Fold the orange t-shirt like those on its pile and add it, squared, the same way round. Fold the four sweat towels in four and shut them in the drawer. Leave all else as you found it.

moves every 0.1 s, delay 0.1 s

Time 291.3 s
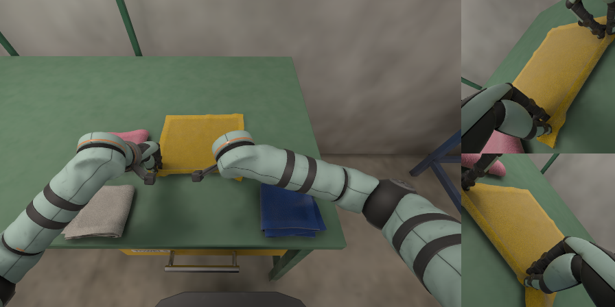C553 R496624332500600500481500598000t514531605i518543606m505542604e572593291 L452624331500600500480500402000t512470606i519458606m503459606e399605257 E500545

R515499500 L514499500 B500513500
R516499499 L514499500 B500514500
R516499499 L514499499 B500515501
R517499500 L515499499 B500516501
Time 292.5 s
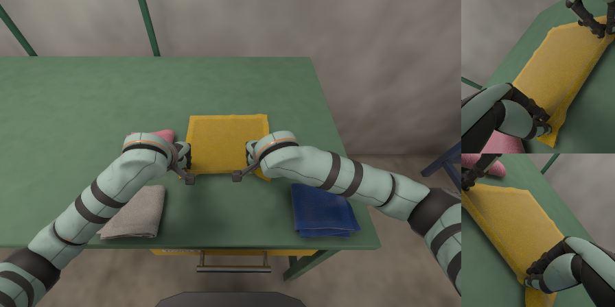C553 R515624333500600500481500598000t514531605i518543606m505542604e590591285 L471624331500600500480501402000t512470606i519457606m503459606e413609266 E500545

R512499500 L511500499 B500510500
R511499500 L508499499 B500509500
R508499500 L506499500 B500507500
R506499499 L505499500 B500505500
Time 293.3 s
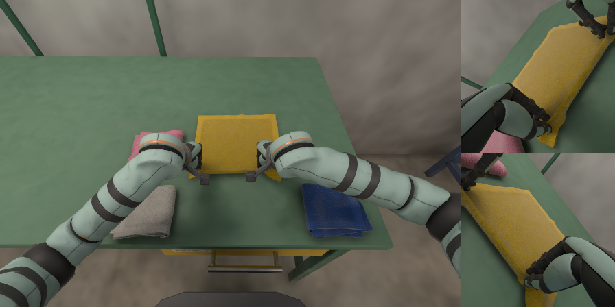C553 R521624333500600500481500598000t514531605i518543606m505542604e595590283 L477624331500600500481501402000t512470606i519458606m503459606e417610267 E500545

hold
hold
R500495496500501500500 L499496496500499500500
R500492493500502500500 L499492493500497500500
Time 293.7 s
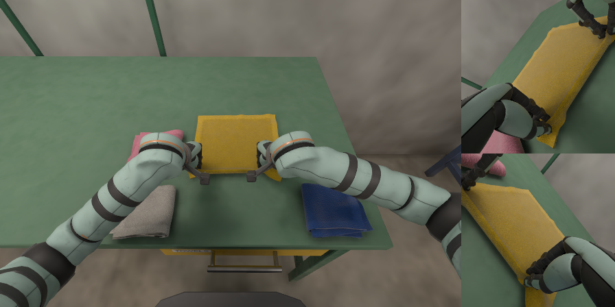C553 R521623332499600500482500598000t514531605i518543606m505542604e595590283 L477623330501600501481501402000t512470606i519457606m503459606e418610267 E500545

R500490490500502499500 L499490490500496500500
R500488487500503499500 L499489488499495501500
R500488484499502499500 L499489484498496501500
R500489481497501499500 L499490482497498501500
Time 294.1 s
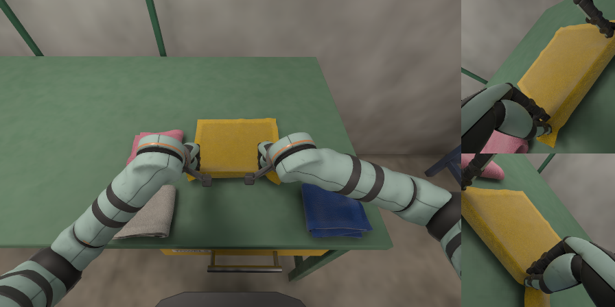C553 R520619327500600500486500599000t514531605i518543606m505542605e595590284 L477619325501600500488500401000t512470605i519458606m503459606e421612265 E500545

R500488481496501499500 L500489481496499501500
R500487484495500499500 L500487484495500501500
R500483493493500499500 L500484492493500502500e523501506
R500479503491500499500 L500481502491500502500e524494517
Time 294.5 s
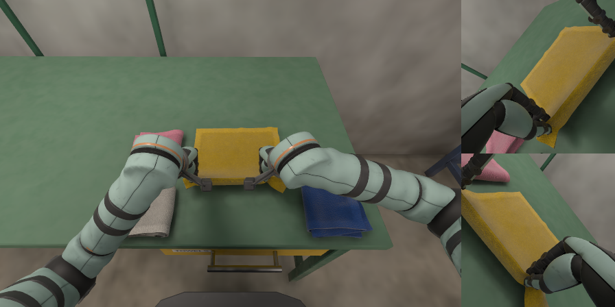C553 R520614321501600492487508599000t513531605i518543606m505542604e594587286 L477614319499600492490492401000t512470606i519458606m503459606e429615265 E500545

R501480510490500499500 L500481510490501501500e513486527
R500483515491500499500 L500483515491501501500e494475536
R500486518491500498500 L499486518492500502500e483468537
R499488519491500499500 L498488519492500502500e485468532
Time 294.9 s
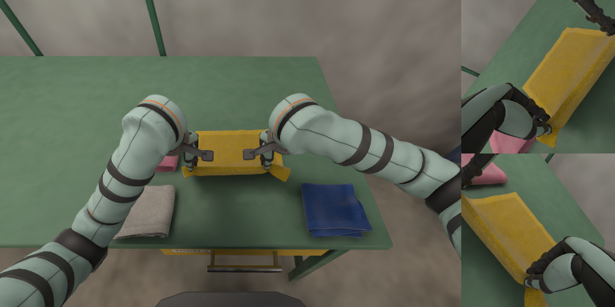C553 R520607326503598478487522597000t513531605i518543606m505542604e591579292 L477607325497598478490478403000t512470606i519458606m503459606e428605278 E500545

R499491519492500500500 L498491518492500501500e491473525
R500494517493499499500 L499494516493500500500e494478519
R501496514495499499500 L499496513495500500500e498484513
R500496510497500500500 L499497510496500500500e501490508
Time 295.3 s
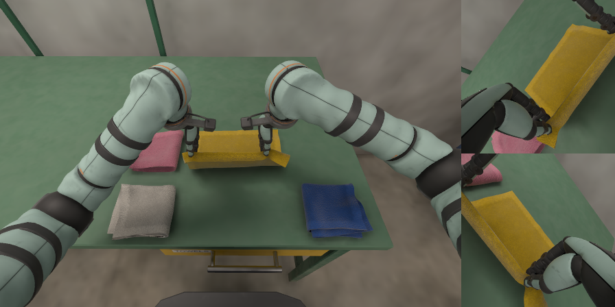C553 R520605333505595468487533594000t513530605i518543606m505542604e587575296 L477604332497595468490468406000t512470606i519458606m503459606e425594287 E500545

R500497505498500500500
L499498500
hold
hold
hold
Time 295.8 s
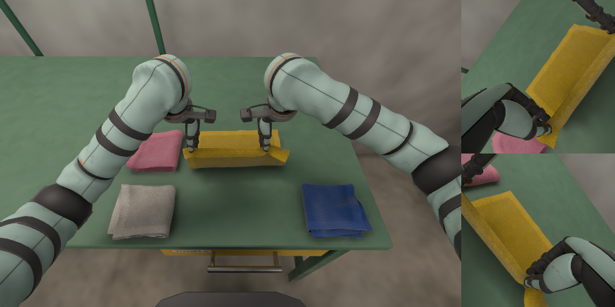C553 R520604335505594466487534593000t513530605i518543606m505542604e586575297 L477604334497594466490466406000t512470606i519458606m503459606e425593288 E500545

R501501504499500500500 L499501504498500501500
R501503510497500500500 L500504510497500501500e505496505
R501506515495501499500 L500506514496500500500e505493506
R501508518495501499500 L500508517495500501500e506490508
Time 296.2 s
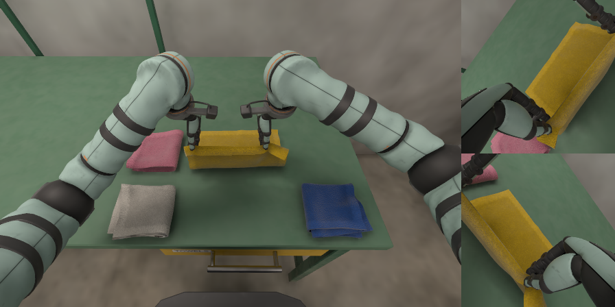C553 R520606339505592462488539591000t513530605i518543606m505542604e584575298 L477606338496592462490462408000t512470606i519458606m503459606e426591290 E500545

R502509520494500499500 L501510519494499501500e509489510
R502510521494500499500 L501511520494499501500
R502511521494501500500 L500511521494500500500
R502511520494501500500 L500512520494499500500
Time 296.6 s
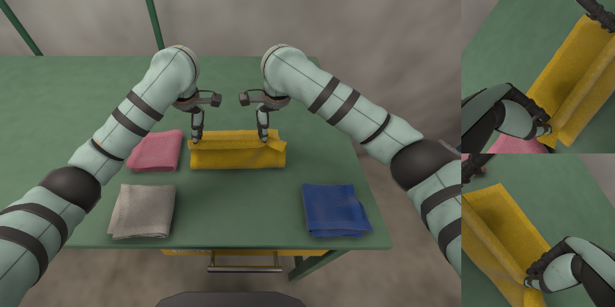C553 R521611348505588453489548587000t513530605i518543606m505542604e576575299 L478611346496588452492452413000t512470606i519458606m503459606e432587294 E500545

R501512519495500499500 L500513519495499501500
R501513519495500499500 L500513518496500501500
R501513518495500499500 L500514517496500501500
R500513516496499500500 L499513516496499501500
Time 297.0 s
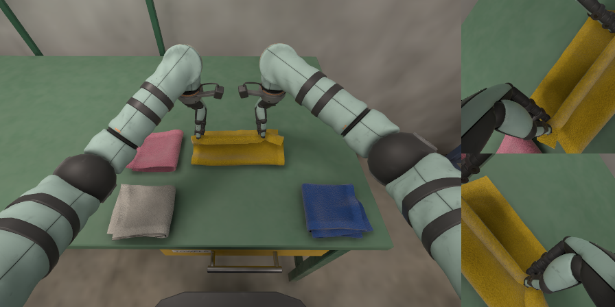C553 R521617356506583445491556583000t513530605i518543606m505542604e566573302 L478617355496583445493444417000t512470606i519458606m503459606e440581297 E500545

R500511512497499500500 L499511513497499500500
R501507508498500499500 L499508509498500500500
R501502503
hold
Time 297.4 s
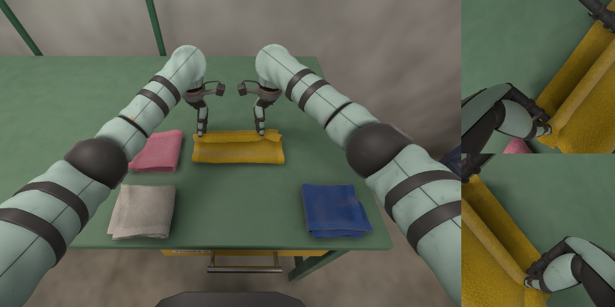C553 R521621361507581441491559580000t513530605i518543606m505542604e558570303 L478621359496581441494441420000t512470606i519458605m503459606e445576300 E500545

L498499498
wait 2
Rt503532484i497479489m499492496 Lt505467483m501511493
Rt502521490i498490495m499499498 Lt503478490i498511494m500503496
Rt500500498i499507500m499511501 Lt501499498i499493500m500489499
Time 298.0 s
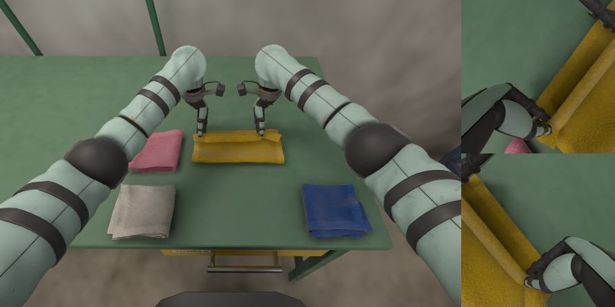C553 R521621361507581442491559580000t513530605i518543606m505542604e558570303 L478621359496581441494441419000t512470606i519458605m503459606e445576300 E500545

Rt499487499i500517500m499518501 Lt500513499i499481501m500479501
Rt500484499i501519499m499518501 Lt500516499i497480500m501482500
R500499498t500485500i501517499m499513500 Li498483499m501486499
Rt500493500i500507499m499505500 Lt500507500i498493499m500495499
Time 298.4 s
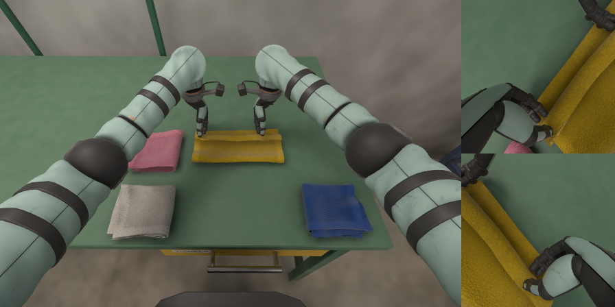C553 R522621361507581442491559580026t513520604i518558605m504559605e558570303 L478621359496581441494441419027t513480604i519442606m504440606e445576300 E500545

Rt500499500i500501500 Lt500501500i499498500m500499500
hold
L500498498i500501500m500501500
hold
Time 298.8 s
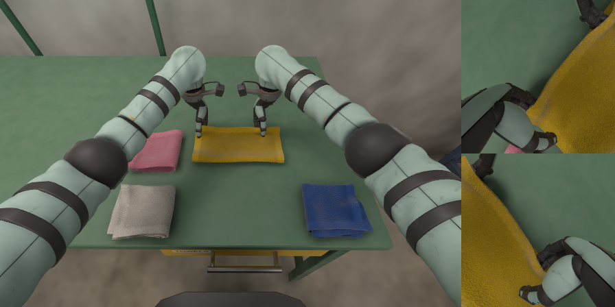C553 R521621361507581442491559580033t513517604i518562605m503562605e558570303 L478621359496581441494441419033t513483604i518438605m504438605e445576300 E500545

hold
hold
R500497503501500500500 L500498503501500500500
R500497509502500501500 L500497509502500500500
R501496514505500501500 L499496514505500500500
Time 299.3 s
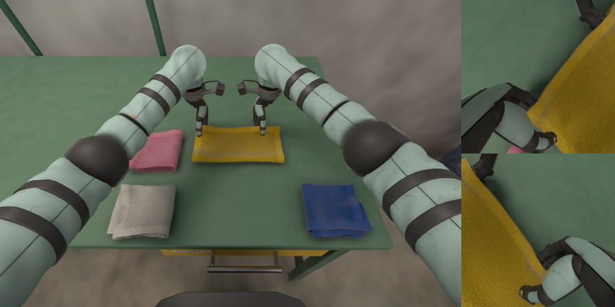C553 R521621363507582443490558581033t513517604i518562605m503562605e556568304 L478621362496582442494442419033t513483604i518438605m504438605e446574301 E500545

R501494517507500500500 L499494517508500500500
R500491515509500501500 L500491515510500499500
R499488511512499502500 L499488511511500499500
R499485505513498501500 L498484506512500499500
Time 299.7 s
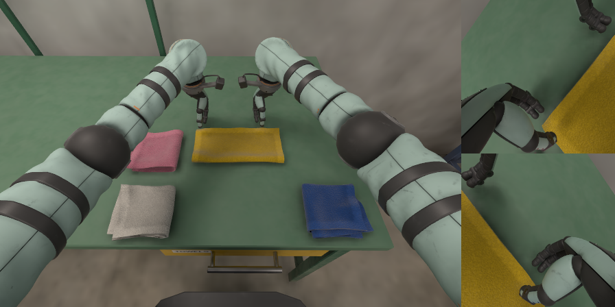C553 R521618371505589454489546588033t513517604i518562605m503562605e556566304 L478618370496589454493454411033t513483604i518438605m504438605e446571301 E500545

R499482501512498501500 L497482501512500499500
R498483498510499502500 L496483498510500499500
R497485497507499501500 L496486498507500499500
R498491498 L497491498504500499500
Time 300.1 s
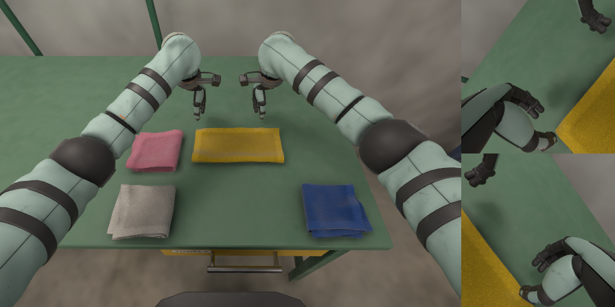C553 R520612372505595469486532594033t513517604i518562605m503562605e565568304 L476612371497595468493468405033t513483604i518438605m504438605e438576300 E500545

hold
R500498499500500501500
hold
hold
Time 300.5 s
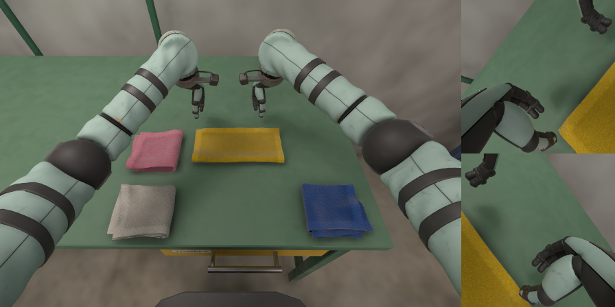C553 R520611372504595469486531594033t513517604i518562605m503562605e565568303 L476611371498595469493469405033t513483604i518438605m504438605e437577299 E500545

R497497496501497500500 L495496496501500500500t500503500i500497500m500497500
R493495494502494500500 L490493495502499500500m500496500
R489494493503491501500 L486492494503499500500t500503500i500497500m500497500
R487494493503489502500 L482491492504499500500
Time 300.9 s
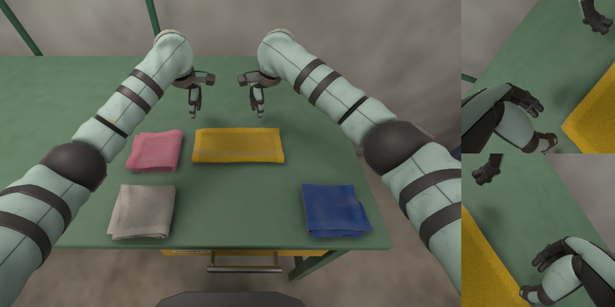C553 R517610371506596472477528593033t513517604i518562605m503562605e566569303 L472609370498596472494472404038t513486604i518435605m504435605e433579298 E500545

R486493492503488502500 L480489491504500500500
R484493491503487502500 L478489490504500500500
R482493491504485502500 L476489488505499500500
R481493491505484502500 L475488487506499500500
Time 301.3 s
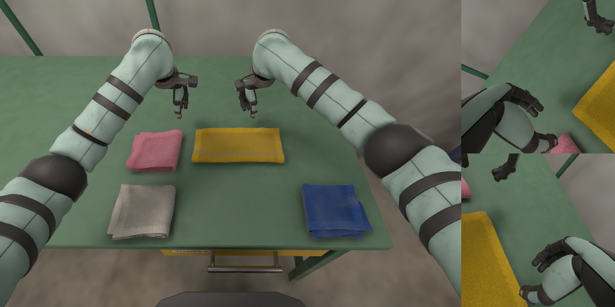C553 R510608368509597479458523588033t513517604i518562605m503562605e566571303 L462605366498598480494480402039t512486604i518435605m504435605e422583294 E500545

R482494490504483502500 L475489487505499499500
R483495490504483502500 L475491487505499499500
R483497491504483503500 L476492487505499500500
R484498491503483503500 L477493486505499500500
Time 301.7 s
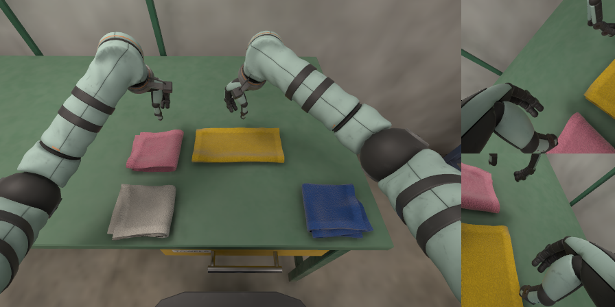C553 R502606365510599488435515575033t513517604i518562605m503562605e565573302 L451602361500599488496488401039t512486604i518435605m504435605e412587287 E500545

R484499491502483503500 L478493486505499500500
R484499491502483503500 L478494485505498500500
R485500492501483503500 L479495484505498500500
R485501492501483503500 L480495484505499500500
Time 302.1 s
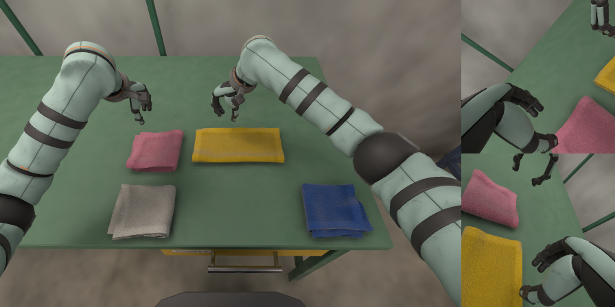C553 R495607362508599493417510555033t513517604i518562605m503562605e562574302 L441600354500600497498497400039t512486604i518435605m504435605e402589279 E500545

R486502492502483503500 L480495483504499500500
R487503492501483503500 L481495483504499500500
R486504492501483503500 L482495482505499500500
R486505492501483503500 L482496481505499501500
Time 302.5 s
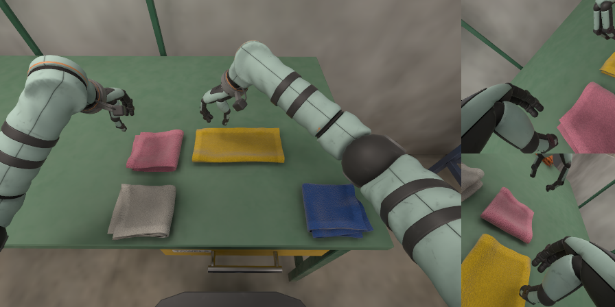C553 R488609359505600497405506532033t513517604i518562605m503562605e557575301 L433598347500600505499505400039t513486604i518435605m504435605e394591270 E500545

R488505493501484503500 L484497482504499501500
R490505493501486502500 L486497483504499500500
R492505494501487502500 L488498485503499500500
R493504495501489502500 L490498487503499500500
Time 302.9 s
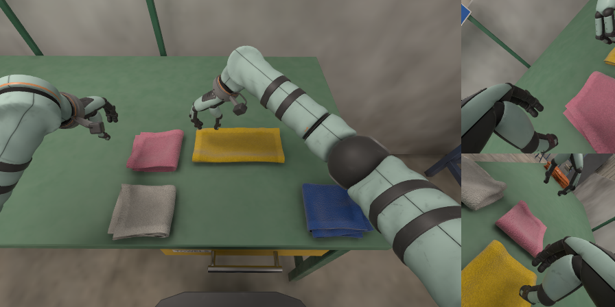C553 R483612356502600499400502509033t513517604i518562605m503562605e551575301 L426597340500599511501511401039t513486604i518435605m504435605e388593260 E500545

R494504496501491502500 L492498489
R497503496501493501500 L494498491502500500500
R499500497 L498498494
R500499498500499500500
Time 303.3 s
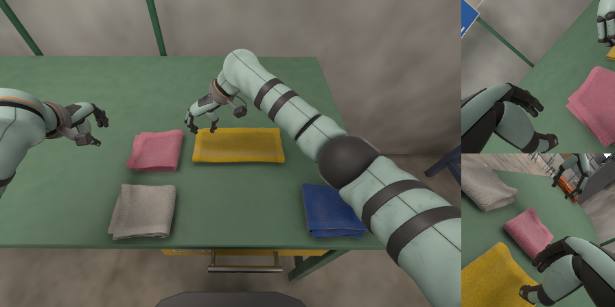C553 R481614355500600500400500499033t513517604i518562605m503562605e548575301 L423597337500599514501514401039t513486604i518435605m504435605e386593255 E500545

hold
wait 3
R502498499
L501499500
R502498499
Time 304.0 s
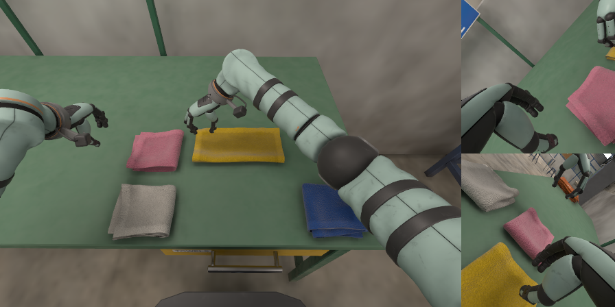C553 R481614355500600500400500499033t513517604i518562605m503562605e548575301 L423597337500599514501514401039t513486604i518435605m504435605e386594255 E500545

hold
hold
R499502498
R497507498
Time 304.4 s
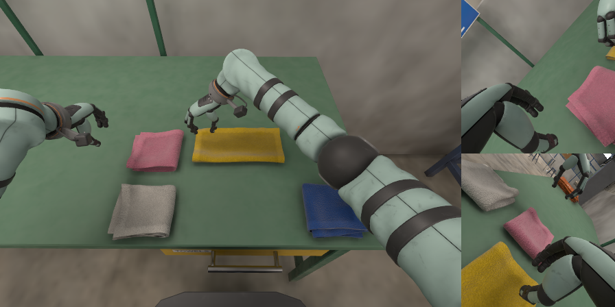C553 R480614355500600500400500499033t513517604i518562605m503562605e548575301 L423598337500599514501514401039t513486604i518435605m504435605e386594255 E500545

R497511498
R497513497
R498515497
R500515498
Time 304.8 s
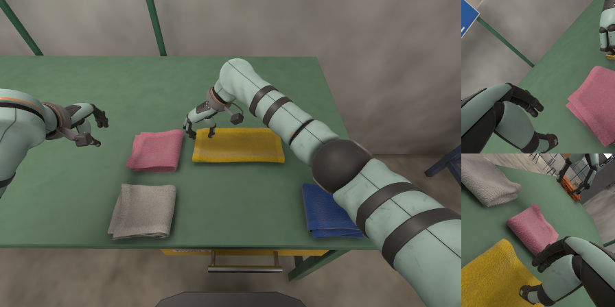C553 R479621355500600500400500499033t513517604i518562605m503562605e545576300 L423598337500599514501514401039t513486604i518435605m504435605e386594255 E500545

R500512498
R501509498
R501504499
R501500499t500499500i500501500m500501500
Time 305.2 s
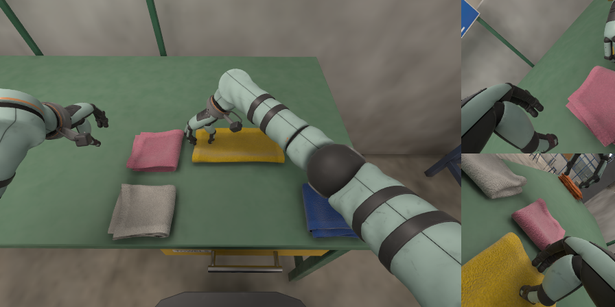C553 R478625355500600500400500499032t513517604i518562605m503562605e543577299 L423598337500599514501514401039t513486604i518435605m504435605e386594255 E500545

L501498499
hold
Rt500502501i500498501m500498501
R502500498t500504500i500496500m500496500
R503500498i500496500
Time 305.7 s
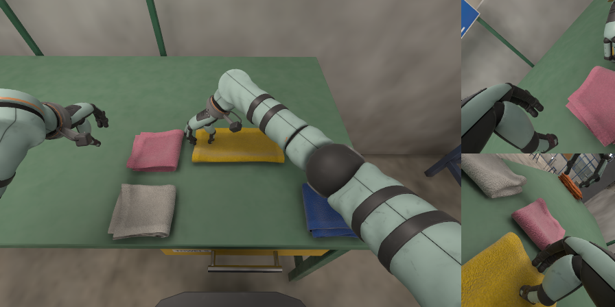C553 R478625355500600500400500499031t513517605i518561606m503560605e544577299 L423597337500599514501514401039t513486604i518435605m504435605e386594255 E500545

R504500499t500505500i500494500m500495500
R504500499m500496500
R504499499t500504500i500495500m500496500
Rt500505500i500494500m500496500
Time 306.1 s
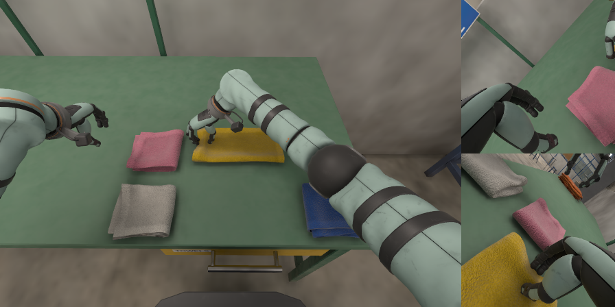C553 R479625355500600500400500499022t513521605i518555606m503555605e544578299 L423597337500599514501514401039t513486604i518435605m504435605e386594255 E500545

R503500499t500505500i500494500m500496501
R504500499i500494500m500496501
R504500498t500505500i500494500m500496501
R503500498t500505500i500493500m500495500
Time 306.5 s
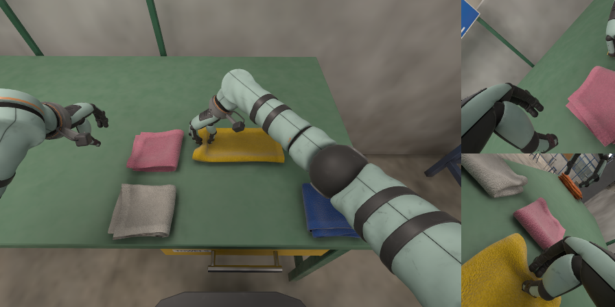C553 R480625355500600500400500499013t513525605i518550606m503551606e545578299 L423597337500599514501514401039t513486604i518435605m504435605e386594255 E500545

R503500499t500506500i500492500m500494500
R504500499t500507499i500491498m500494499
R504501498t500502499i500490497m500493499
R504501498i499495499m500493499
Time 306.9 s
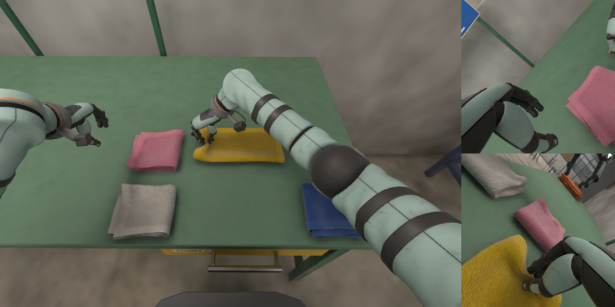C553 R481625355500600500400500499008t513525606i519544606m503547606e546579299 L423597337500599514501514401039t513486604i518435605m504435605e386594255 E500545

Rm500493499
R503501499m500492499
Rt500510498i499494498m501496498
Rt502521493i499486494m501493495
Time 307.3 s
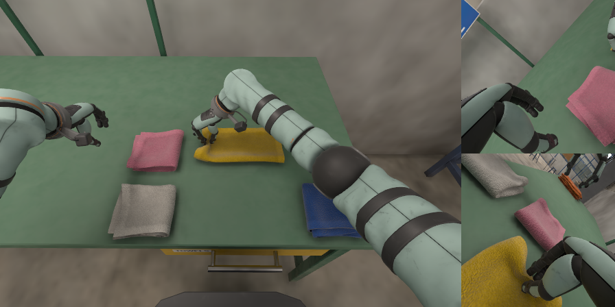C553 R481625355500600500400500499008t513523605i518543606m503543607e546579299 L423597337500599514501514401039t513486604i518435605m504435605e386594255 E500545

Rt503531487i498480490m501490493
Rt504533485i498478488m501489493
Ri500479489
Rt504532486
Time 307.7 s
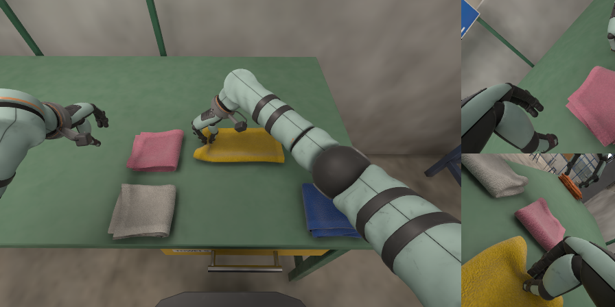C553 R481625355500600500400500499004t513525605i518541605m502542605e546579299 L423597337500599514501514401039t513486604i518435605m504435605e386594255 E500545

hold
R503498498500500501500
R505493498500500502500t503533485i497479488m502489494
R508488498500500503500
R510483498500500504500
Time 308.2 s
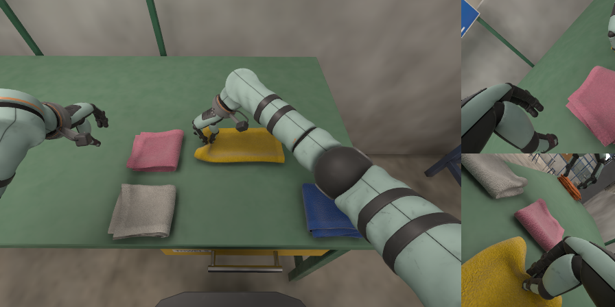C553 R483623355498600500400498499003t514526605i518541605m503542605e550580299 L423597337500599514501514401039t513486604i518435605m504435605e386593255 E500545

R512481499500500505500
R513482499500500506500
R513484499500500506500
R512487498500500505500
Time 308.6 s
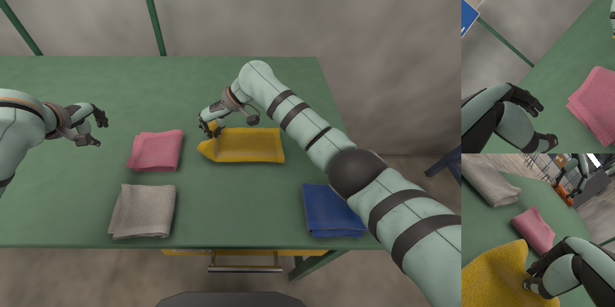C553 R487616355490600500400490499003t514526605i518542605m503542606e557581299 L423597337500599514501514401039t513486604i518435605m504435605e386593255 E500545

R509490498500500504500
R505495499
hold
hold
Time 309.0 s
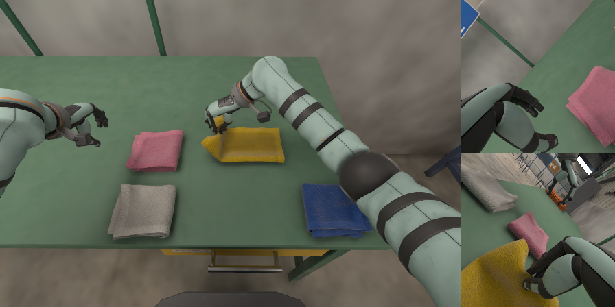C553 R490613355486599500401486499003t514527605i518542605m503543606e559582298 L423597337500599514501514401039t513486604i518435605m504435605e386593255 E500545

hold
hold
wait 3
R504495499500500502500
R509490499500500504500
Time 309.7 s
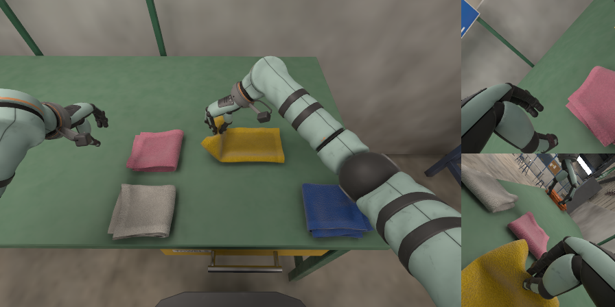C553 R490613355486599500401486499003t514527605i518542605m503543606e560582298 L423597337500599514501514401039t513486604i518435605m504435605e386593255 E500545

R514487499500500506500
R517485499500500508500
R521485498500499510500
R525486499500499512500
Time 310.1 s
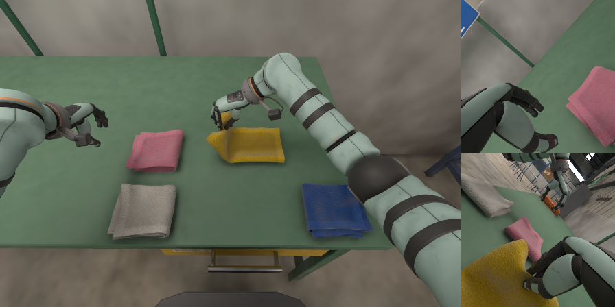C553 R496608355476597500403476499003t514527605i518542606m503543606e567585297 L423597337500599514501514401039t513486604i518435605m504435605e386593255 E500545

R527488499500500513500
R527492499500500513500
R528498499499500513500
R528504499499500513500
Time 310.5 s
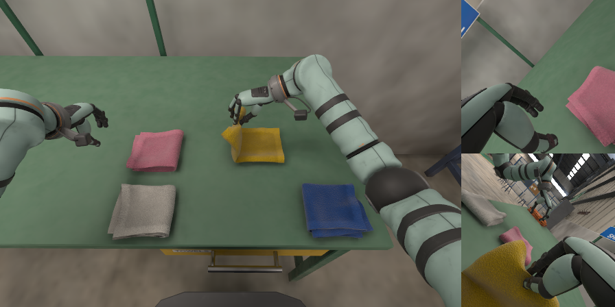C553 R507604355457590500410457499003t514528604i518543606m503543606e575589292 L423597337500599514501514401039t512486604i518435605m504435605e386594255 E500545

R527510499500500512500
R524515499500500511500t503530486
R523517499500500511500
R521517499500500511500
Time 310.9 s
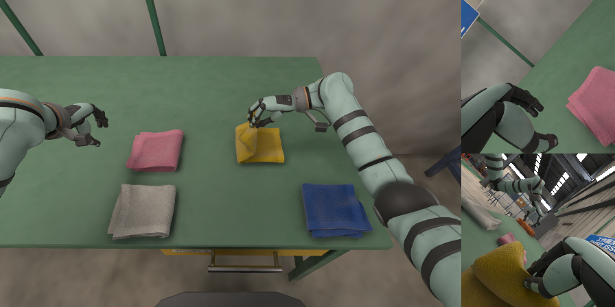C553 R517609356442581499419442499002t514528604i518543606m503543606e578594288 L423597337500599514501514401039t513486604i518435605m504435605e386593255 E500545

R518517499500500510500
R515516499500500508500
R512513499500500506500
R508510498500500505500
